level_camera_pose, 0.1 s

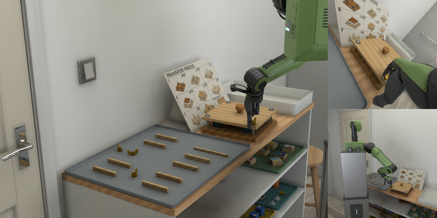R 322 667 1838, -2 100 -4, 16 5 99, 42, tips 15 8 125, 15 86 125, 6 44 74, -10 41 66. Base. Camera 766, -1 31 95, 100 2 0
R580667710498600496516505599042t500500500i500500500m500500500r500500500 B500500500

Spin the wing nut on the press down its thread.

R581667708498600494516506599042t500501500m500500499
